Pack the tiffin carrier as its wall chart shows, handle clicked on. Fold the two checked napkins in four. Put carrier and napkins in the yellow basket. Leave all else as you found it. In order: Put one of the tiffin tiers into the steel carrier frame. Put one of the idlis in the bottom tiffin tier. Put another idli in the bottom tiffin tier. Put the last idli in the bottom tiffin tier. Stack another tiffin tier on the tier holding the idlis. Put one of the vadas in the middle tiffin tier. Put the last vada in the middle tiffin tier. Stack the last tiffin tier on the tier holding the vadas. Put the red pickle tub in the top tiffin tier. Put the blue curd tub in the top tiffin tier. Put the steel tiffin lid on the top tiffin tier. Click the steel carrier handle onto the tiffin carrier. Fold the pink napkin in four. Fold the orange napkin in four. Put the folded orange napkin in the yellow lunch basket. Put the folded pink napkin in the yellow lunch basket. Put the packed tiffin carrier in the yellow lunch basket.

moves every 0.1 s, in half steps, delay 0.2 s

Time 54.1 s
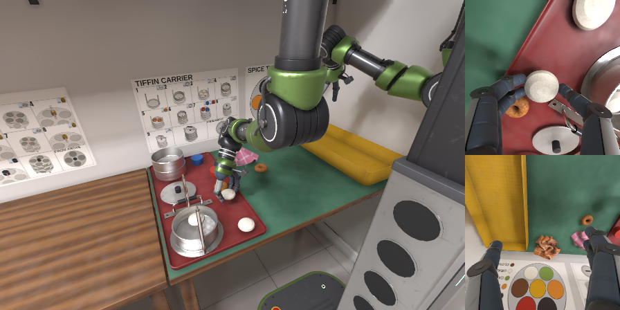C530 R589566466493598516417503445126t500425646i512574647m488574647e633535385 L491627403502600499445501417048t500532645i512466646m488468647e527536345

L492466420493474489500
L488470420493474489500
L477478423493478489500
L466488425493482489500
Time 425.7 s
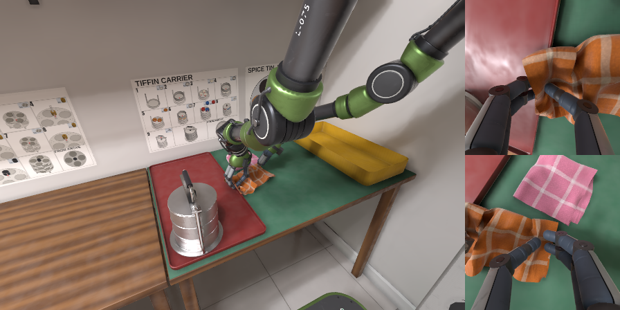C530 R527629457465588531553491584003t500489645i512510646m488509647e606533400 L498636428478597488586525545005t500512643i512490645m488489645e524538354

hold
hold
L504496500499498502500t500494500i500504500m500504500
L506494501498496503500t500495500
L506490501t500495500i500505500m500505500
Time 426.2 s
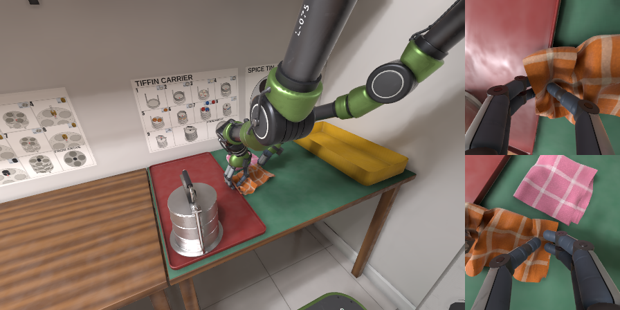C530 R527629457465588531553491584003t500489645i512510646m488509647e606533400 L498636428478597488586525545013t500516646i512486646m488486646e524538355

L506488501t500494500i500505500m500505500
L504488500i500505500m500505500
L503490499t500494500i500505500m500505500
L501492498t500493499i500505500m500506500
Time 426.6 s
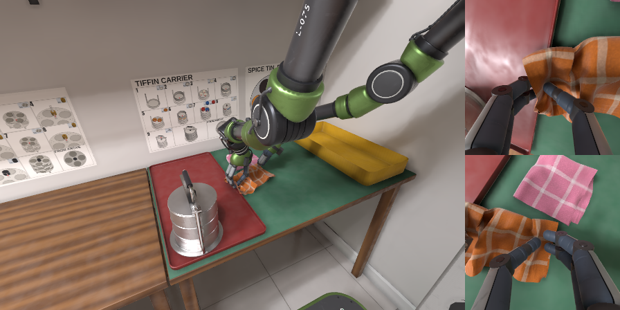C530 R527629457465588531553491584003t500489645i512510646m488509647e606533400 L498635428477596487585526546001t500509646i512492647m488491647e525538354

L501494498t500497499i500506500m500506500
Li500507499m500507499
Lt500490496i500506497m500506497
Lt500481491i500512494m500511494
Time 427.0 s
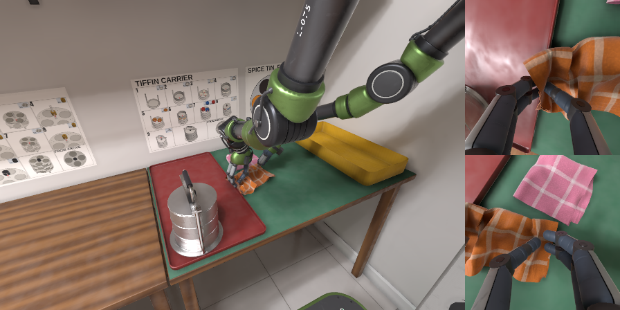C530 R527629457465588531553491584003t500489645i512510646m488509647e606533400 L499633428477596487585526546000t500510647i512494648m488494648e525539354

Lt500474486i500517490m500517490
Lt500474485i500518490m500518490
Li500517491
Lt500475486
hold
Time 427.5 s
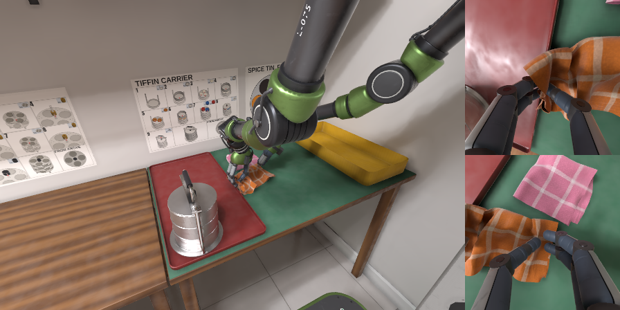C530 R527629457465588531553491584003t500489645i512510646m488509647e606533400 L499633428477597487585526546000t500508646i512496647m488495647e525539354

hold
R502500497501500503500
R502504497501500505500
R502510497502502508500
R502512497501502510500
R502512497500502512500
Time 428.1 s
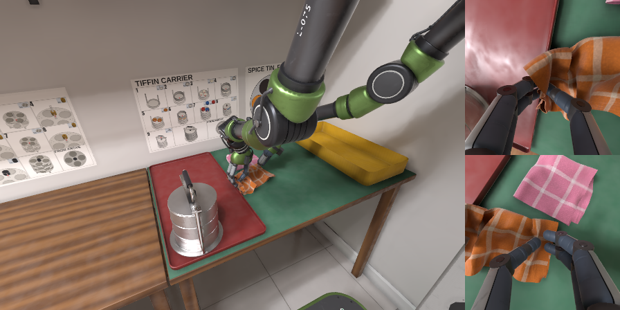C530 R527629456464588531553492584003t500489645i512510646m488509647e606533400 L499633428477597487585526546000t500508646i512496647m488495647e525539354

R500512496500502512500
R500512496501502510500
R500512496500500507500
R502510497501500505500
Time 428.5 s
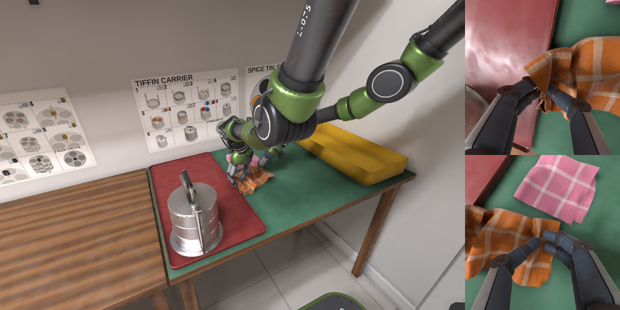C530 R527632456459585532554495584003t500489645i512510646m488509647e606532401 L499633428477597487585526546000t500508646i512496647m488495647e525539354

R502510497
R501510498
R501510498
R501508498
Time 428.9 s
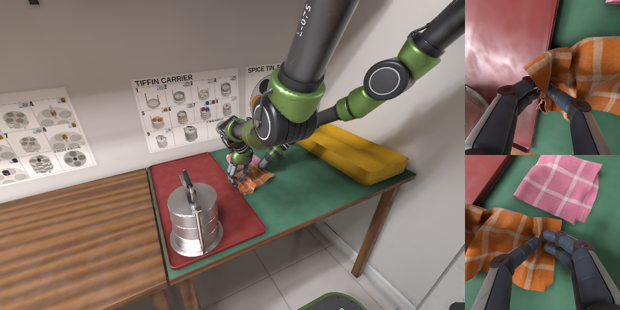C530 R527634456456584533555496584003t500489645i512510646m488509647e605531403 L499633428477597487585526546000t500508646i512496647m488495647e525539354

R502504497
hold
Rm500501500
R502496497 L501498498
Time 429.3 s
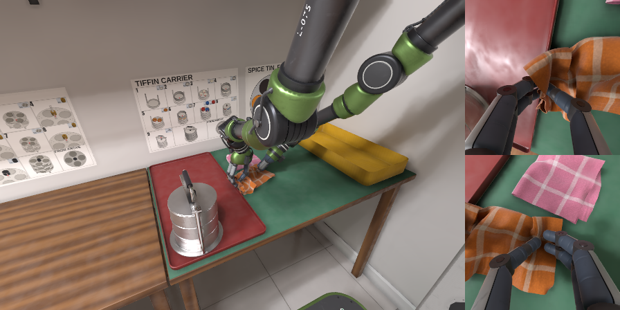C530 R527636456456584533555496584003t500489645i512510646m488509646e602528406 L499633428477597487585526546000t500508646i512496647m488495647e525539354

hold
hold
hold
hold
hold
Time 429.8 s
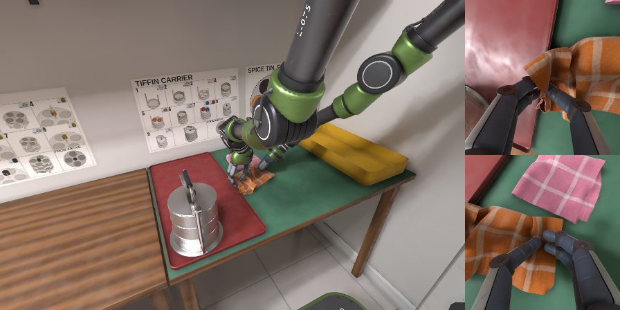C530 R527636456456584533555496584003t500489645i512510646m488510646e602528406 L499633428477597487585526546000t500507646i512496646m488495647e525539354

R502498497m500501501
R502500497
hold
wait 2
Rm500502501
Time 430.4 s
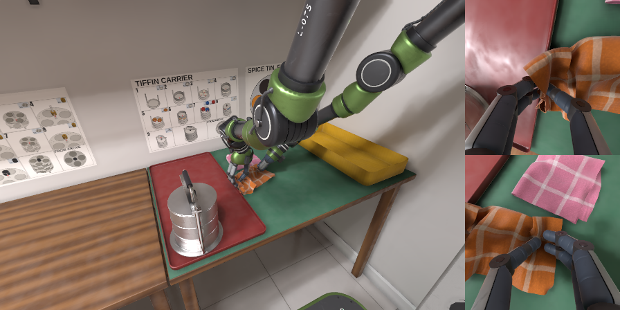C530 R527636456456584533555496584003t500489645i512510646m488509646e601527407 L499633428477596487585526546000t500507646i512496646m488495647e525539354

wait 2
L499498497
L495494497
Rm500503502 L493492496500498500500
L490490494
L488490493499496502500
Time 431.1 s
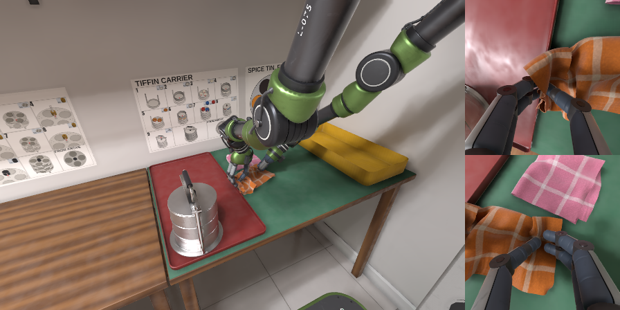C530 R527636456456584533555496584003t500489645i512510646m488509646e601527407 L499633428477597487585526546000t500508646i512496647m488495647e525539354

L488490493
L490490494499496502500
Rm500503502 L490492494499496502500
L489492495
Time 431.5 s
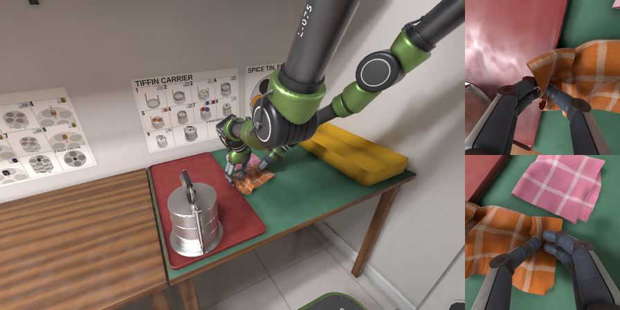C530 R527636456456584533555496584003t500489645i512510646m488510646e601527407 L497631427477596486584527548000t500507646i512496646m488495647e525539353

L489494495499496502500
Rm500504502 L489494495
L487496494499496502500
L487496494
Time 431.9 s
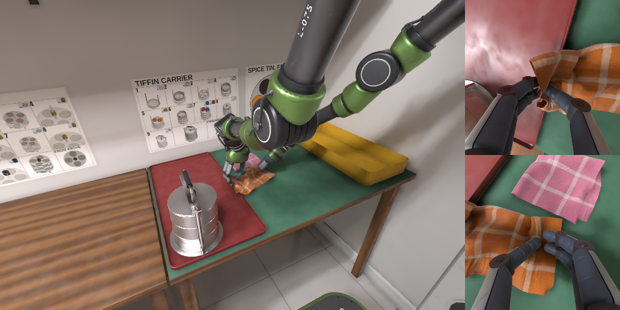C530 R527636456456584533555496584003t500489645i512510646m488509646e601527407 L495631427477596485583528549000t500507646i512496646m488495647e524539352

L485498493
L486498496499498502500
L486500496499496502500
L487500494
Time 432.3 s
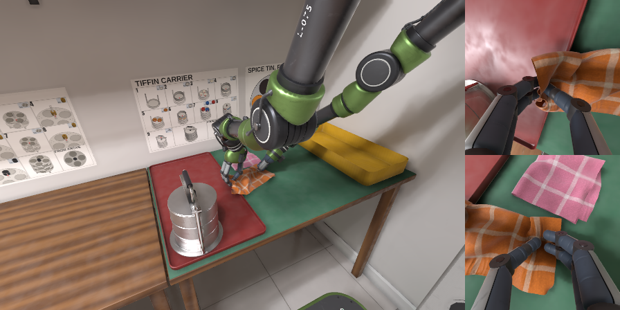C530 R527636456456584533555496584003t500489645i512510646m488510646e601527407 L493630426476596485582528550000t500507646i512496646m488495647e524539352

L487500494499496502500
L487498494
Rm500505502 L487498494499496502500
L485498493
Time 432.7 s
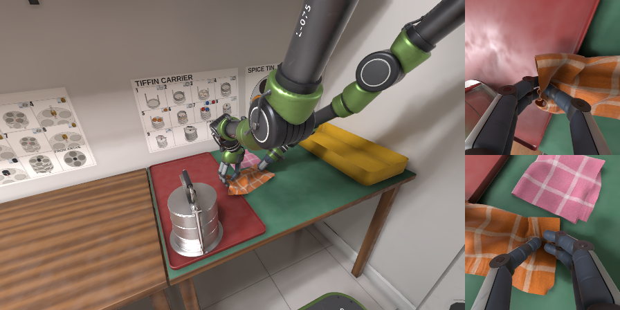C530 R527636456456584533555496584003t500489645i512510646m488510646e601527407 L490630425476596483580529552000t500507646i512496646m488495647e523539352

L485500493499496502500
L485500493
L487500494499496502500
L487498494
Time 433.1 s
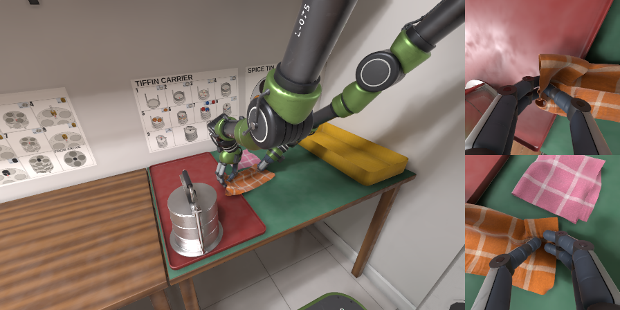C530 R527636456456584533555496584003t500489645i512510646m488510646e601527407 L488630424475595483579530553000t500507646i512496646m488495647e522539353

Rm500505503 L487498494
L489498495499498502500
L491498495
L493498496
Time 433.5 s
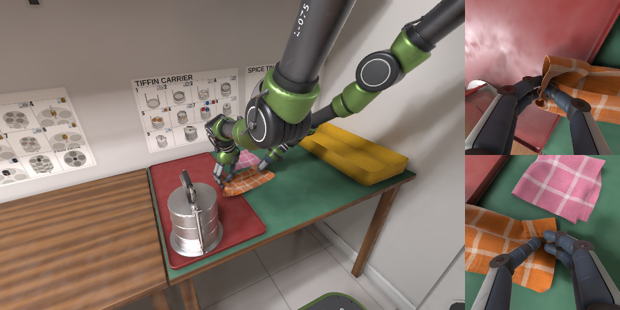C530 R527636456456584533555496584004t500489645i512510646m488510646e601527407 L485630424475595482578531554000t500507646i512496646m488495647e522538353

L495498497500498500500
hold
hold
L503498499
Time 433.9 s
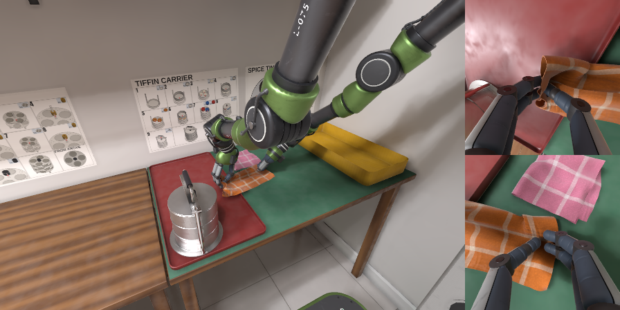C530 R527636456456584533555496584004t500489645i512510646m488510647e601527407 L484630423475595481578531555000t500507646i512496646m488495647e521538353

R502496497 L506488501503500499500
R504494498 L513478506504500500500
R504488498m500506502 L518464509507498500500
R507484500 L526454511508498498500
R512476500m500502500 L531448514509498496500
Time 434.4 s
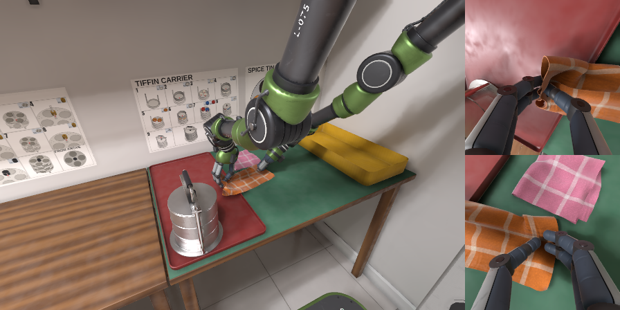C530 R526636456456584533555496584004t500489645i512510646m488510647e602528406 L485629424475595482577530555000t500507646i512496646m488495647e522539352

R518470502m500497499 L536450517508500498500
R527462502m500496498 L539454524507500500500
R534456506m500496498 L543460526506500501500
R541454509 L545466530506500501500
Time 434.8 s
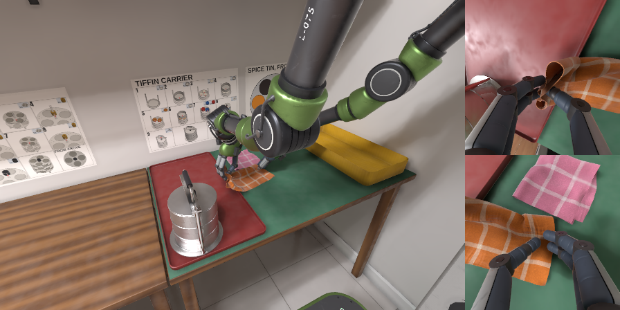C530 R528633457456584533555496584006t500489645i512510646m488514648e607533401 L489621426477596487577527558000t500507646i512496646m488495647e525541348

R545454511 L545470530505500503500
R549460511496504500500 L542476531504500505500
R553464513493508500500 L541482529503500507500
R554468512490512501500 L541486529502502508500
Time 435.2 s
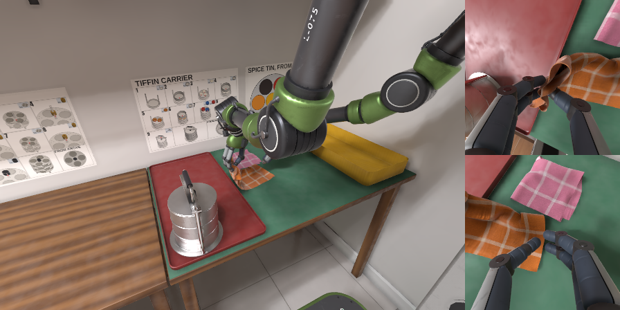C530 R534626458456584533555496584004t500489645i512510646m488510646e616538394 L496615431476596490577525558000t500507646i512496646m488495647e527541347

R555470513490512501500 L542488528504502509500
R557472514491514499500 L542490528504502509500
R556472516491514499500 L543494526502500508500
R555476513491514499500 L543498529501500510500
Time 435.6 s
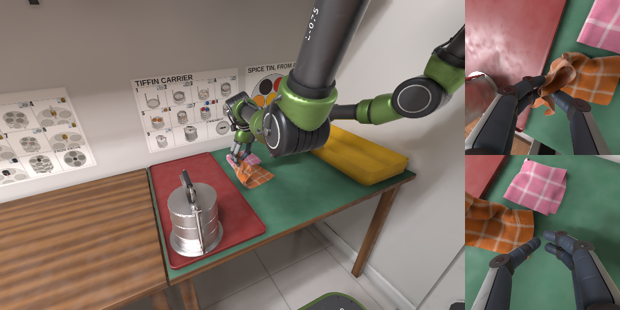C530 R542620460457585531559501581004t500489645i512510646m488510646e622541390 L503613436471595491576528558000t500507646i512496646m488495647e529541349

R554478512490512501500 L545502530502500513500
R553484509490512501500 L547506534502502515500
R551486508492514502500 L549512535502502515500
R549488509493514500500 L551516536502502515500
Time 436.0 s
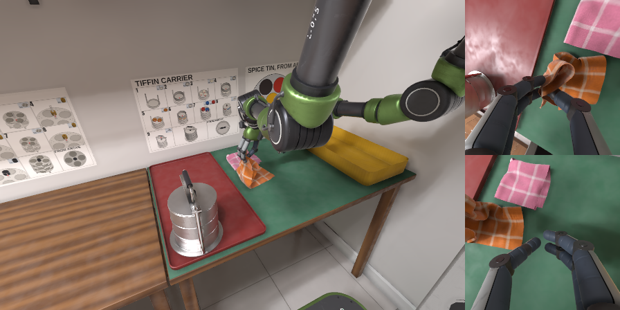C530 R551616463460587529565505576004t500489645i512510646m488510646e626542388 L510612441466594492575532558000t500507646i512496646m488495647e532540351

R547488508493514500500 L550520533502500515500
R541492506493512500500 L548522532501500514500
R533494504495510501500 L547528531502500513500
R527496502496508502500 L545532530503502511500
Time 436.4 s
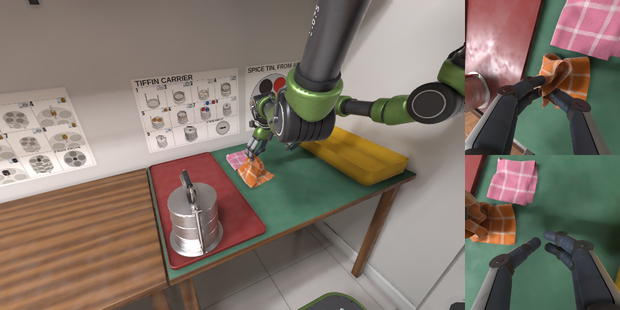C530 R560614464461588528571509570004t500489645i512510646m488510646e629543386 L517615447457590493572538558000t500507646i512496646m488495647e535538356

R523498500496506502500 L542534528501502510500
R518498502497506501500 L534528521502502508500
R512498500 L526520516
R505498499 L515512507
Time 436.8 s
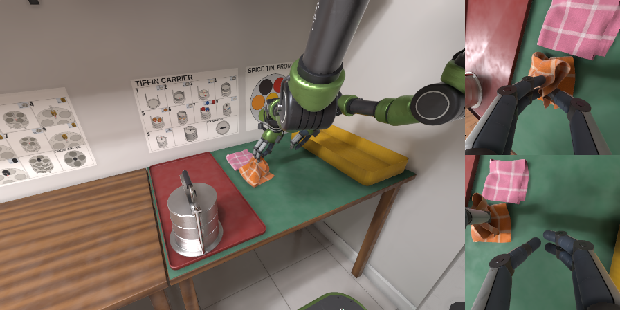C530 R565614465462588527574512566004t500489645i512510646m488510646e631543384 L525620453451587494569543558000t500507646i512497646m488495647e539535364

hold
hold
hold
hold
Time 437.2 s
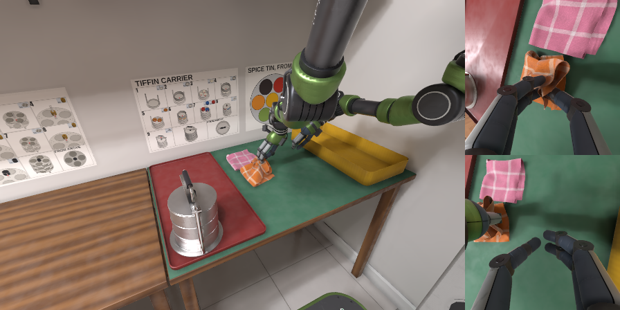C530 R566614466462589527575512565004t500489645i512510646m488510646e631544384 L528623455449586495568544558000t500507646i512497646m488495647e540533368

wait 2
R499498497 L498498499
R498498496
hold
L499498497
hold
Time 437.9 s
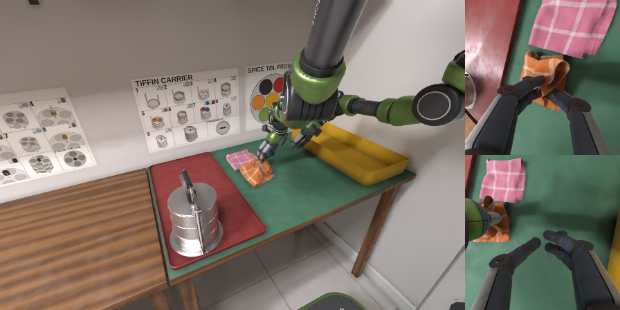C530 R566614465462589527575512565004t500489645i512510646m488510646e631544384 L528623455449586495568544558000t500507646i512497646m488495647e540533368

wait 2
Re500506500 Le500506500
Re501514498 Le499516497
R501496498e502524497 L499498497e500528493
Re503532495 Le500536488
Re503538495 L499496497e498544487
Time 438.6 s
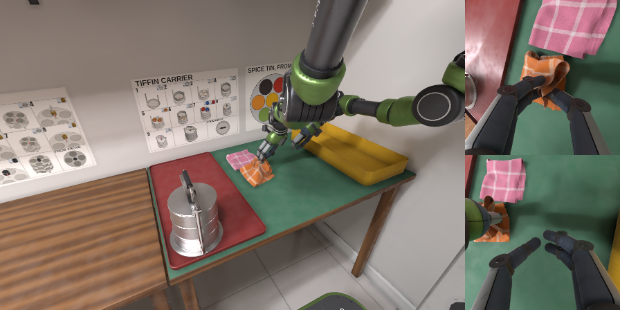C530 R566614465462589527575512565004t500489645i512510646m488510646e631544383 L528623455449586495568544558000t500507646i512497646m488495647e540534368

Re503544495 Le499552486
Re503550495 Le499556486
R499498497e503554495 Le500558488
Re502554497 Le499558490
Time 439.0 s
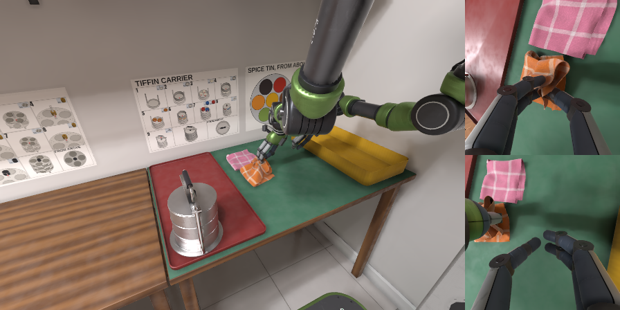C530 R566613465462589527575512565004t500489645i512510646m488510646e632550382 L528623455449586495569544558000t500507646i512497646m488495647e540541365

Re501554498 Le500558493
Re501554498 Le500556496
Re500554500 Le499556497
Re499550502 Le501550498
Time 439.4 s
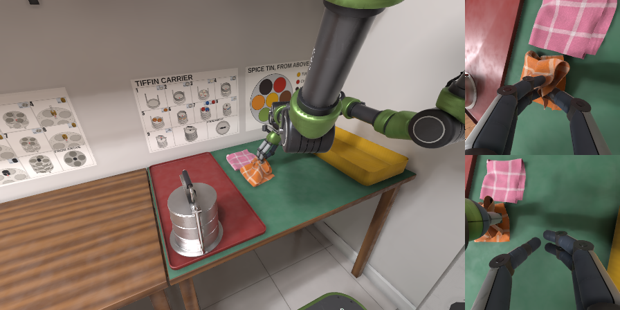C530 R566613465462589527575512565004t500489645i512510646m488510646e632559381 L528623455449586495569544558000t500507646i512497646m488495647e540551362

R499500497e499544502 Le500544500
Re499536502 L499500497e501536503
Re498528503 Le501528503
hold
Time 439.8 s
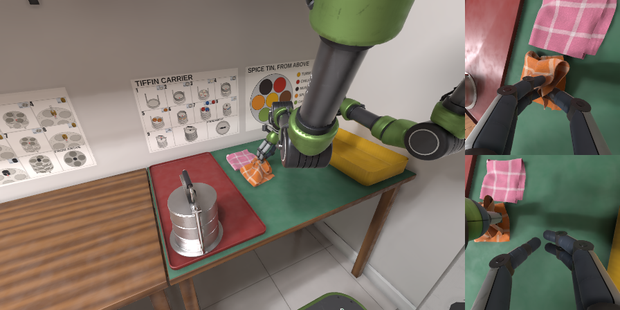C530 R566613465462589527575512565004t500489645i512510646m488510646e632567381 L528623455449586495569544558000t500507646i512497646m488495647e540560361

hold
hold
hold
L503502499500496500500
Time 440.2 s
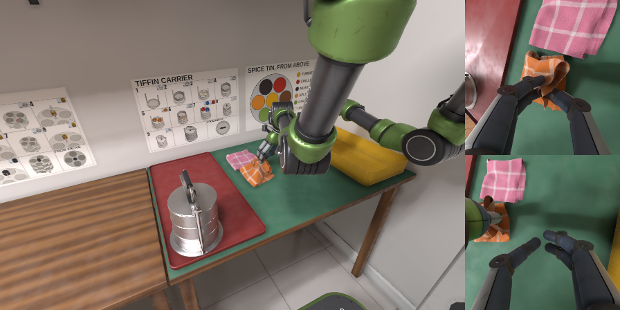C530 R566613465462589527575512565004t500489645i512510646m488510646e632571381 L528623455449586495568544558000t500507646i512497646m488495647e540563361

L503504499497492501500
L504508500496488500500
L504510500494486499500
L506510501495484497500
L507512500495484497500
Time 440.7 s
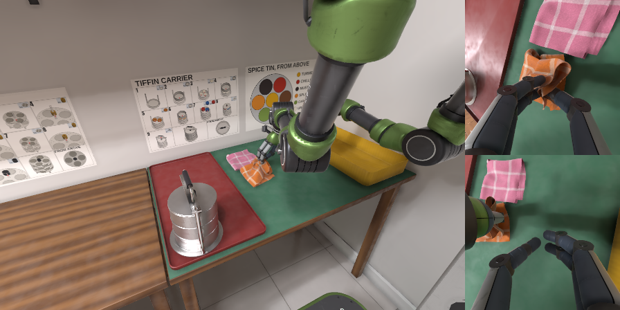C530 R566613465462589527575512565004t500489645i512510646m488510646e632571381 L528624455449586491566545560000t500507646i512497646m488495647e540563363

L507512500495482497500
L506510501495482497500
L504512500495484497500
L504514500495486497500
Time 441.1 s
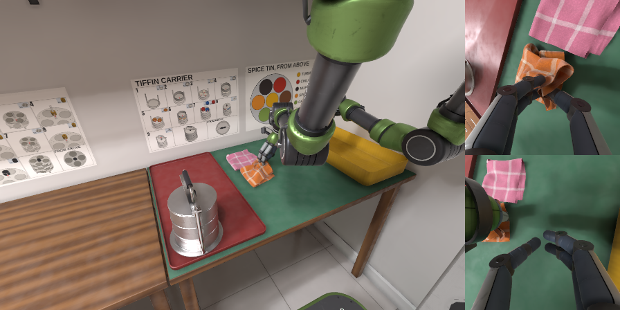C530 R566613465462589527575512565004t500489645i512510646m488510646e632571381 L529626455452586483560546565000t500507646i512497646m488495647e541560367

L504518500495488497500
L504520500497490498500
L504520500498492499500
L504520498498494499500
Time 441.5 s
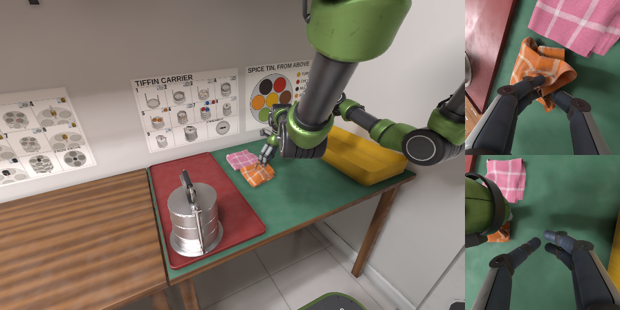C530 R566613465462589527575512565004t500489645i512510646m488510646e632571381 L530629456455586477556547568000t500507646i512496646m488495647e541558371

L503518499498494499500
L501512498
hold
L499502497
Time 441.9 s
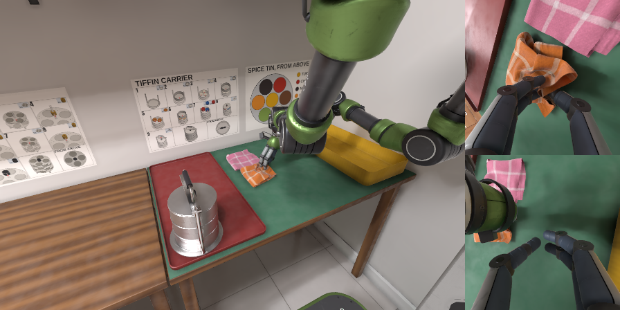C530 R566613465462589527575512565004t500489645i512510646m488510646e632571381 L531632456457586474553548570000t500507646i512496646m488495647e541556373

hold
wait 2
R510498504 Lt500479488i500513493m500515492
R523494509 Lt500494495i500500498m500502497
R534492514 L499496497t500512499i500485500m500487499
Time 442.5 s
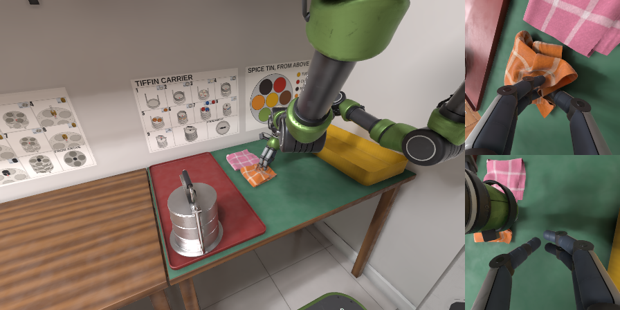C530 R566613465462589527575512565004t500489645i512510646m488510646e632571381 L531633456457586473553548570000t500507646i512496646m488495647e541556374

R540488515 L501494498t500518500i500480501m500482500
R543486517 L503492499t500521501i500479501m500481501
R545484518 L503492502t500511500i500489500m500489500
R545482518 L505492503i500496500m500496500
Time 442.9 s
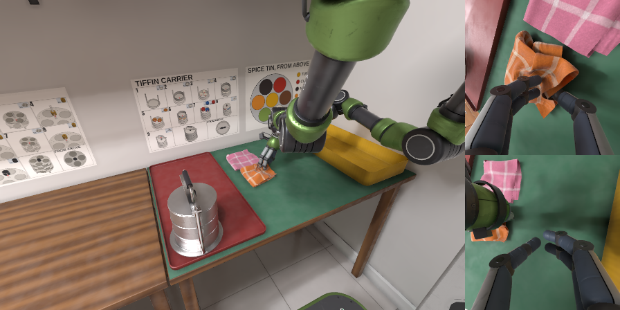C530 R571613467462589527575512565004t500489645i512510646m488510646e633571382 L531632456457586473553548570012t500515645i512486646m488486646e541556374

R543482517 L507494504t500499500
R540482515 L510496506
R535484512 L511498509i500501500
R529486511 L514498511
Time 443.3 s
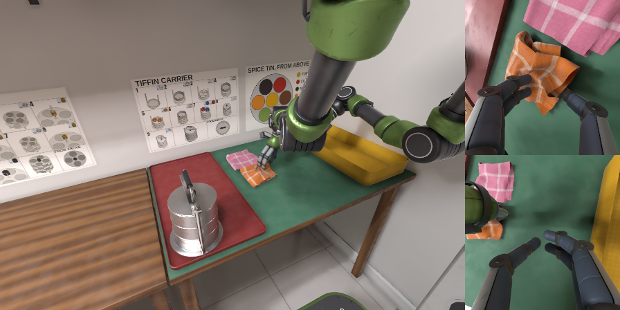C530 R578610471462588527575512565004t500489645i512510646m488510646e634571383 L532632457457586473553548570033t500526645i512475647m488476646e541555375

R525488508 L518498513
R521490508 L520498513
R516492505 L520494513
R512492503 L520490513
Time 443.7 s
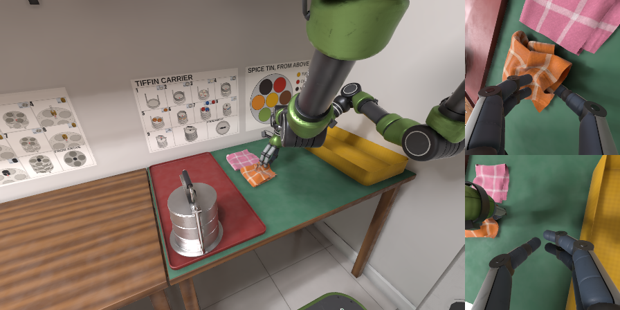C530 R584608473462588527575512565004t500489645i512510646m488510646e635570385 L534632459457586473553548570032t500525645i512476647m488476646e542553377

R509494501 L517484510
R507496500 L516474508
R504498500 L513464506
L510456499
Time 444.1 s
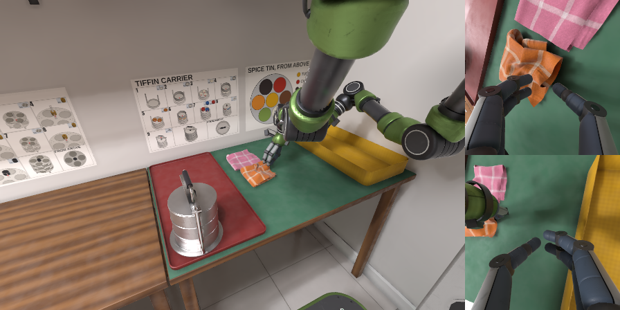C530 R586607474462589527575512565004t500489645i512510646m488510646e635570385 L538630461457586473553548570032t500525645i512476647m488476646e544551380

L505454496
L501464494
hold
hold
